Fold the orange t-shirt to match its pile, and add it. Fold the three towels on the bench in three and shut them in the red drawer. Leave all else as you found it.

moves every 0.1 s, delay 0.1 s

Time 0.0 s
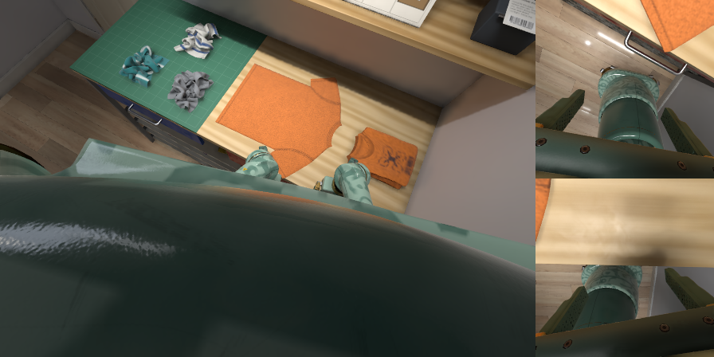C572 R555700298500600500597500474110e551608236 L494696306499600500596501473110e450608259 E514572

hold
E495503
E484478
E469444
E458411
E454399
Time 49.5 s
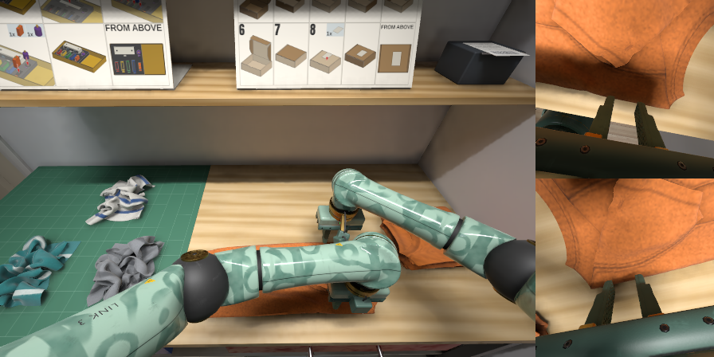C544 R545645339500600500400500501030e592580285 L544645297499600500600501499031e473583283 E500543

R500499500
hold
hold
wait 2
Le500490507
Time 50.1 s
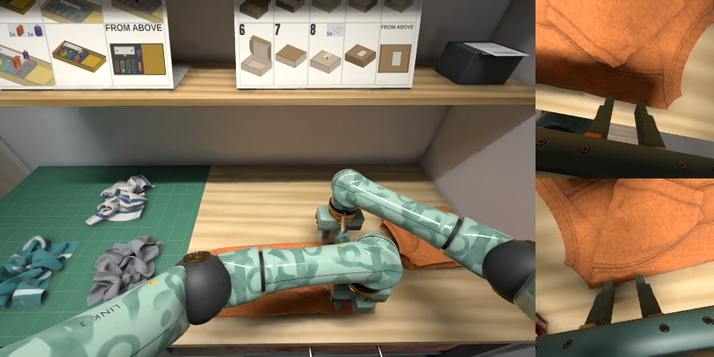C544 R545646339500600500400500501030e592580285 L544646297500600501600500499031e473583283 E500543

L500500499e501483512
Le501484511
hold
hold
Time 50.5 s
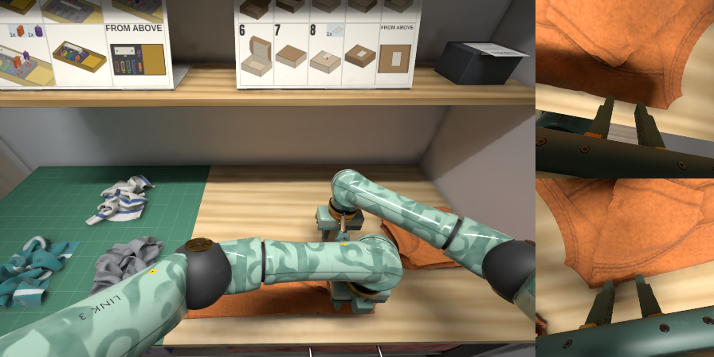C544 R545646340500600500400500501030e592580285 L545646297500600501600500499031e474579287 E500543

hold
B500497500
B500487500
L501500500 B500476501
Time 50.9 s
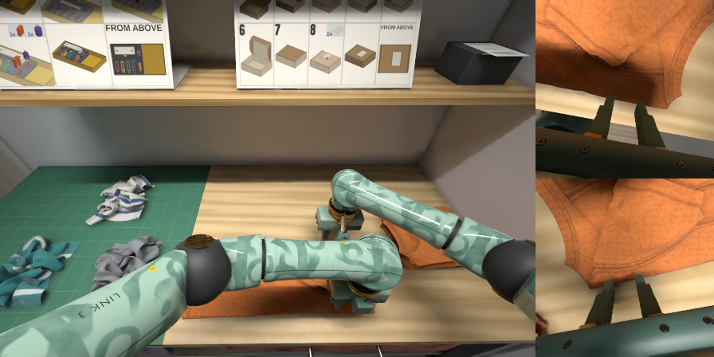C544 R545646339500600500400500501030e593580285 L545646297500600501600500499031e474578287 E500543

B500469502
B501469502
B501476501
hold
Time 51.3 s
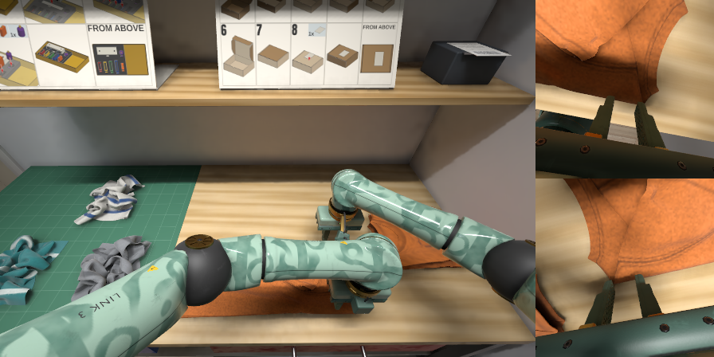C543 R545646340500600500400500501030e592580285 L544646297500600501600500499031e474578287 E500543

hold
hold
hold
hold
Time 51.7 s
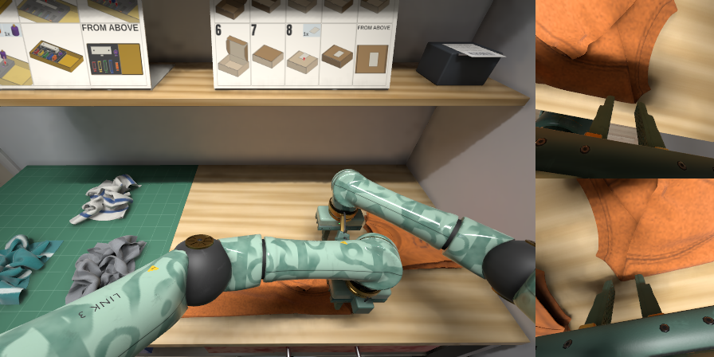C543 R545646340500600500400500501030e593580285 L545646297500600501600500499031e474578287 E500543

hold
hold
R498505499 L499505500
R497510498 L500510500
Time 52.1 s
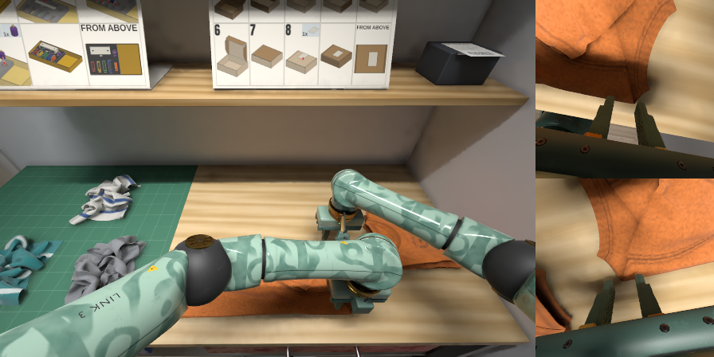C544 R545646339500600500400500501030e592580285 L545646297500600501600500499031e474578287 E500543

R497512498 L499512499
R496512498 L499512499
R496512498 L499512500
R496511498 L499511500
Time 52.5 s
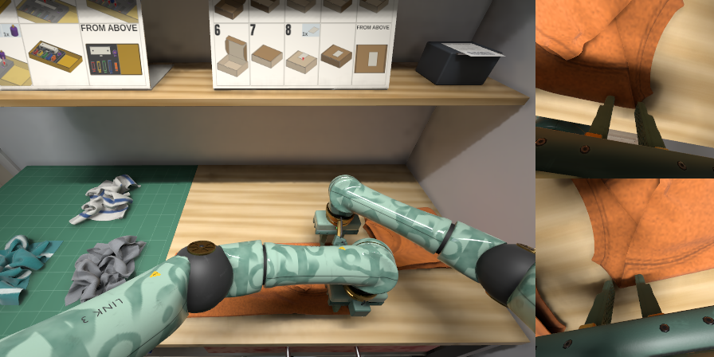C544 R544651339500600500400500501030e590583284 L544651297500600500600500499031e474580285 E500543

R498507498 L499507499
hold
L500500500
hold
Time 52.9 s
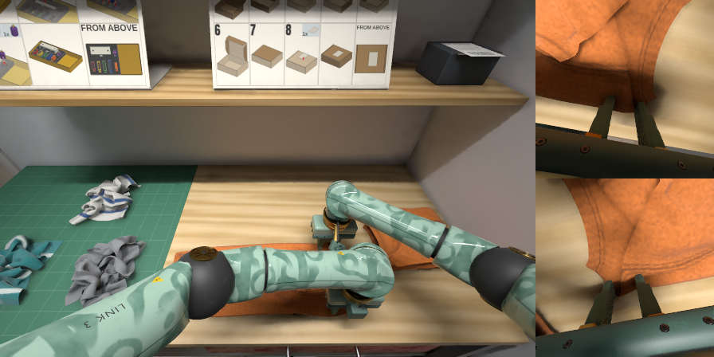C544 R543654338500600500400500501030e589584284 L544654297500600501600500499031e475581284 E500543

R500500500
R500501500 L500500500
R500502500 L500501500
R500502500 L500502500
R500502500 L500502500
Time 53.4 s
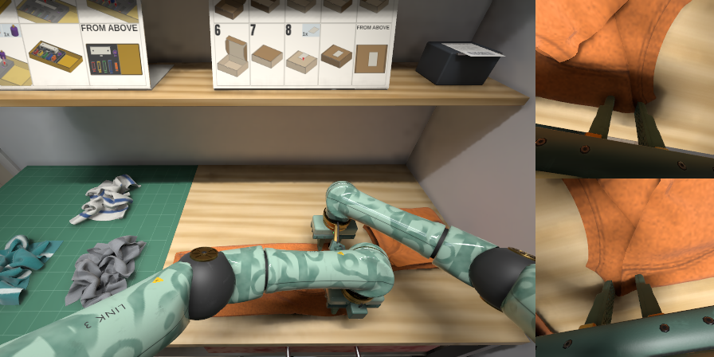C544 R543654338500600500400500501030e589584284 L544654297500600501600500499031e475581284 E500543

R500503500 L500502500
hold
L500502500
R500502499
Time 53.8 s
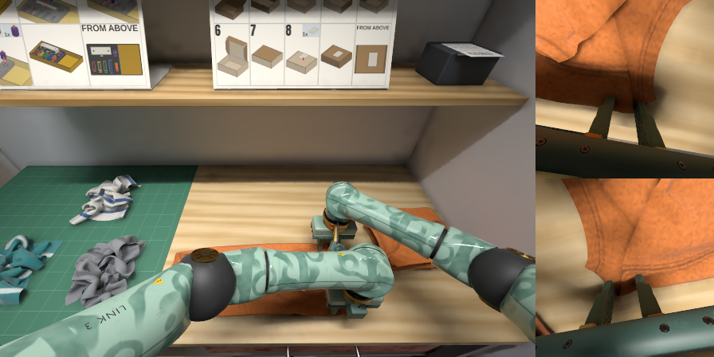C543 R543655339500600500400500501030e589585284 L544655297500600501600500499031e475582284 E500543

hold
L500502500
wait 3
R500502500500500499496 L500502500499500499496
hold
R501503500500500499496 L500502500500500500496
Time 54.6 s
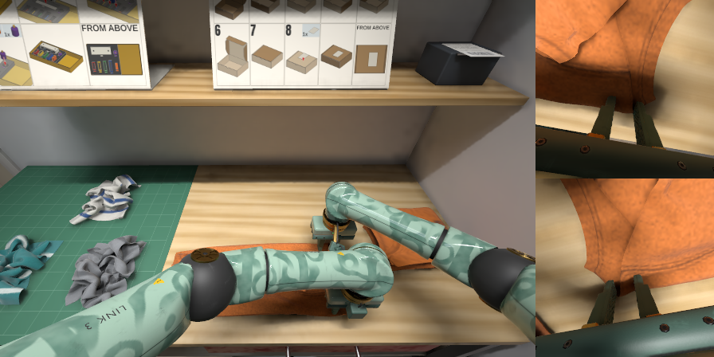C543 R542655339500600501400500501026e589585284 L544655297500600500600500499027e475582284 E500543

hold
R501502499499500500496 L500502500500500500496
hold
R501503500500500499496 L500503500500500499496
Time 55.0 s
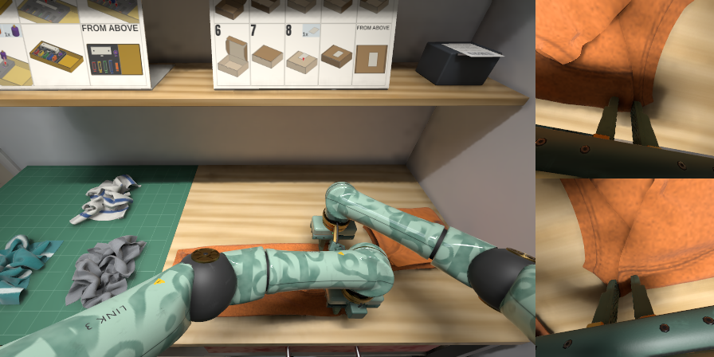C543 R542655339499600500400499501019e589585284 L544655297500600500600500499020e476582283 E500543

R502503500500500499500
R502502499500500499496 L500502499500500500496
hold
R501503500500500500497 L501502500500500500497
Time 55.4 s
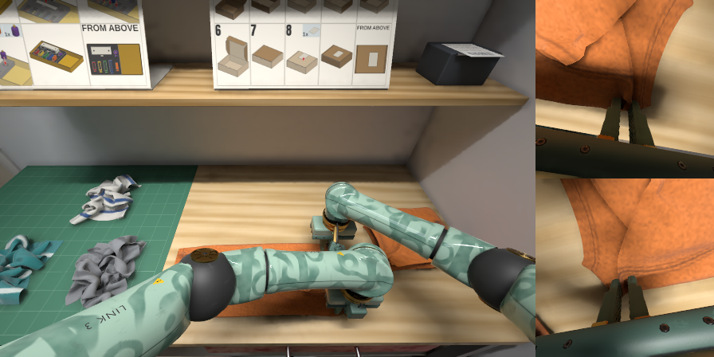C543 R542655339500600501400500501011e589585284 L544655297500600500600500499013e475582284 E500543

hold
R502503499499500499497 L500502500500500499497
hold
R501502500 L500502500500500500497
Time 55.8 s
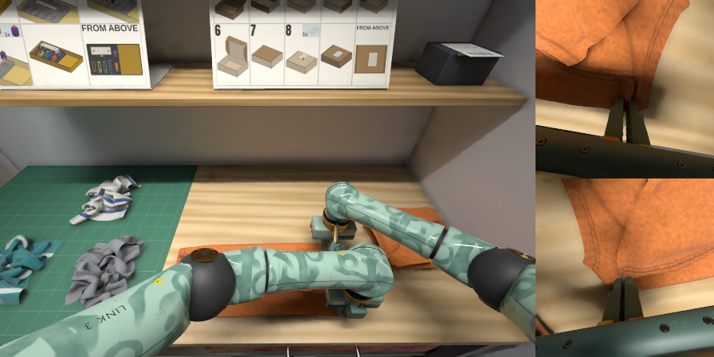C543 R542655339500600500400500501003e589585284 L544655297500600500600500498006e475582284 E500543

hold
R501503500500500500497 L500503499
hold
hold
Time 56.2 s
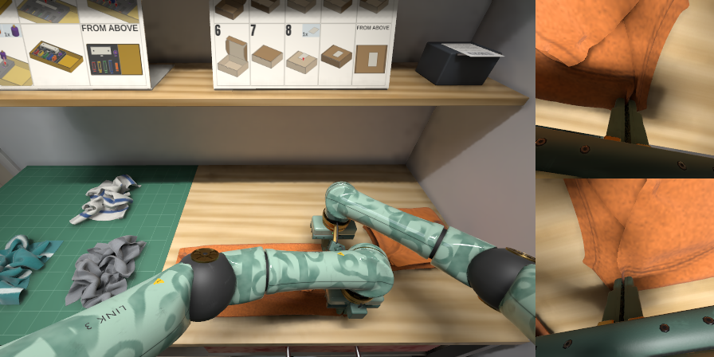C543 R542655339500600500400500501002e588585284 L544655297500600501600500498004e475582284 E500543

R501502499500500499506 L500502500499500500506
hold
R501503500
hold
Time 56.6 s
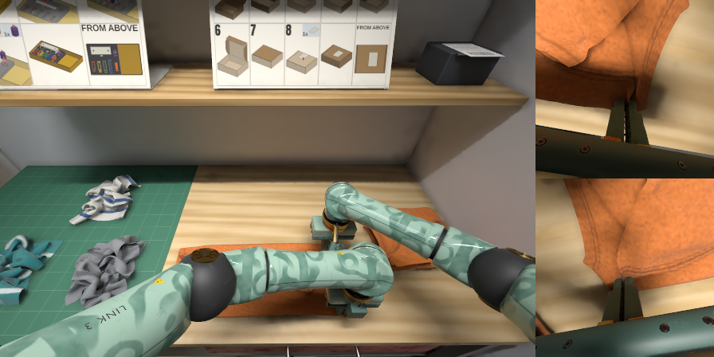C543 R542655339500600500400500501003e589585284 L544655297500600500600500498004e476582283 E500543

hold
R501502500
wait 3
R500497500 L498497499
R499491500 L497491499
R496482500 L495483500
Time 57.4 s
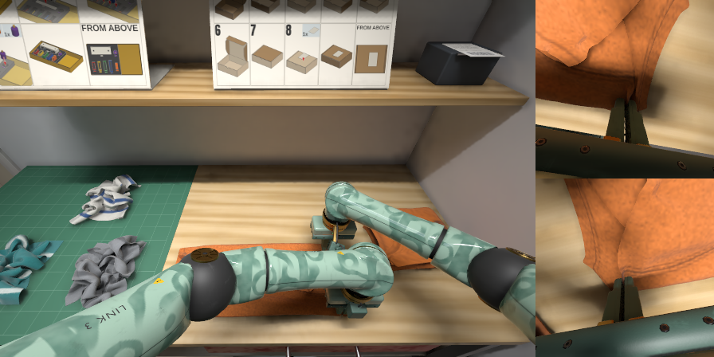C543 R542654339500600500400500501003e588584284 L544654297500600500600500498004e475582284 E500543

R494476499 L493477499500499500500
R493474500 L492475499
R492474501 L491475499
R490474501 L491475500
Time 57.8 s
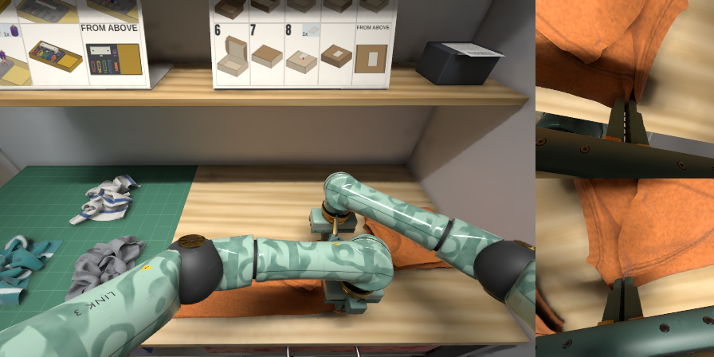C544 R540645339500600501400500501002e590581286 L541645297501600501600499499004e470579289 E500543

R489475500 L490475499
R490478500 L490478499
R491481500 L491481499
R493485500 L493486499
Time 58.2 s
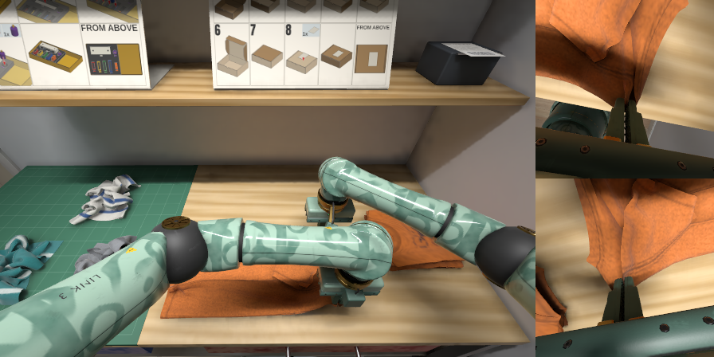C544 R536634339501600500400500501002e589576290 L537634297501600500600499499004e464574295 E500543

R495490500 L495490499
R497494500 L497495499
R499498500
hold
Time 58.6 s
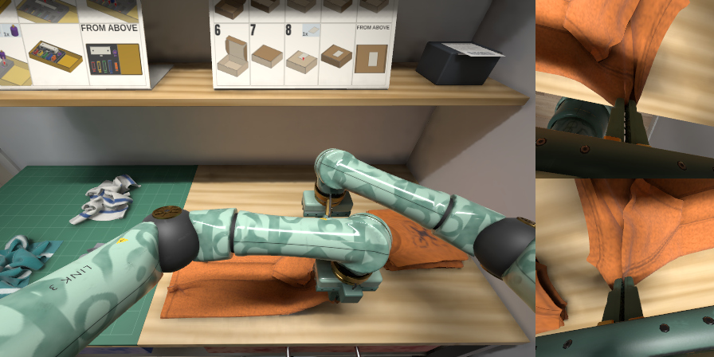C544 R534630339501600500400501501002e588574291 L535630297500600500600500499004e462572296 E500543

hold
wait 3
L501499499
R500500500
hold
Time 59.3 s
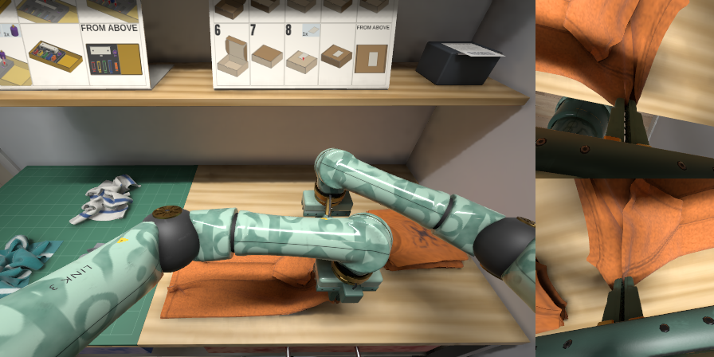C544 R534630339500600500400500501002e588574291 L535630297500600500600500499004e463572296 E500543

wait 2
B500501500
B500508500
B500518500
R498499500500500500500 B500529500
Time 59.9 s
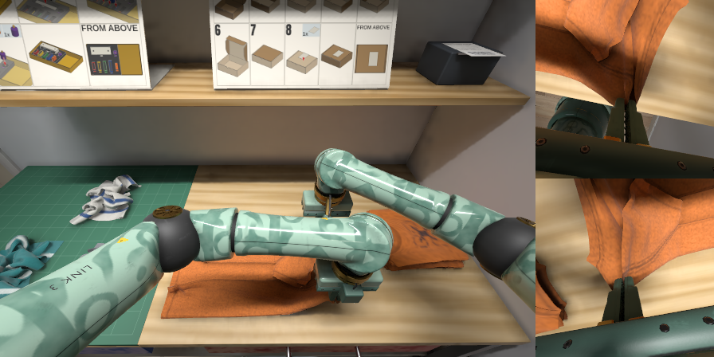C544 R534631339500600500400500501002e587574291 L535630297500600500600500499004e462572296 E500543

B500538500
B500547500
B499554500
B499559500
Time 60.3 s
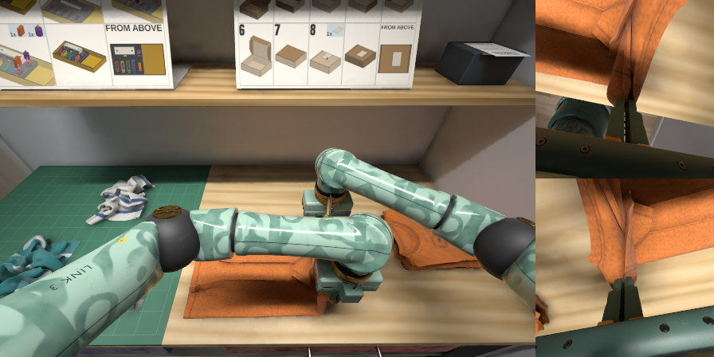C544 R534631339500600500400500501002e588574291 L535630297500600500600500499004e462572296 E500543

B500561500
B500563500
B499561500
B499559500
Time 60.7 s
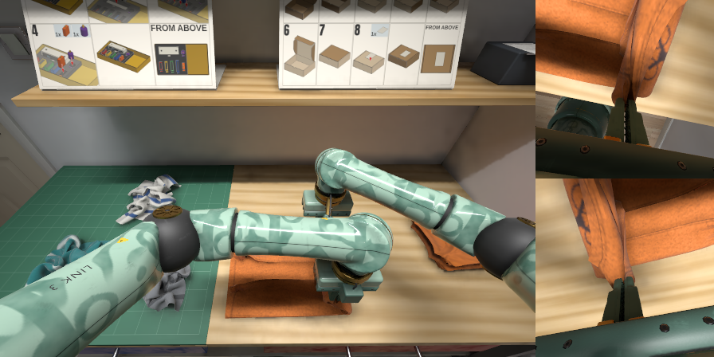C544 R534631339500600500400500501002e589574291 L535630297500600500600500499004e463572296 E500543

B500553500
B500546500
B500537500
B500528500
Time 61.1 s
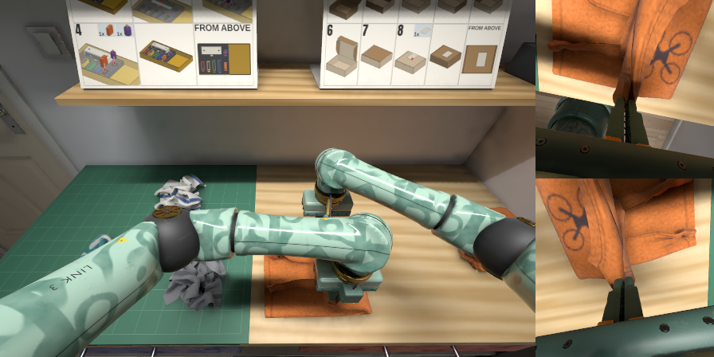C544 R534630339500600500400500501002e589574291 L536630297501600500600499499004e463572296 E500543

B500517500
hold
hold
hold
